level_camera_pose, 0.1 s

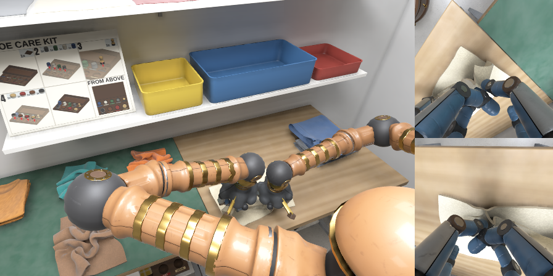R 266 892 676, 12 94 32, -93 -1 37, 1, tips 0 -3 174, -21 0 142, -3 17 177, -90 0 179. L 95 805 607, -10 95 29, -94 0 -34, 2, tips 0 7 176, -21 0 142, 0 -15 178, -85 0 179. Base. Camera 920, 0 64 77, 100 -1 0
R567723419512594532407499537001t500500500i500500500m500500500r500500500 L524701402490595529406500466002t500500500i500500500m500500500r500500500 B500500500

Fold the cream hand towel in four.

R569719420513594532407500537000t500508494i500500501m503489495 L524701402490595529406500466000t500488493i500500501m501513493r499500500
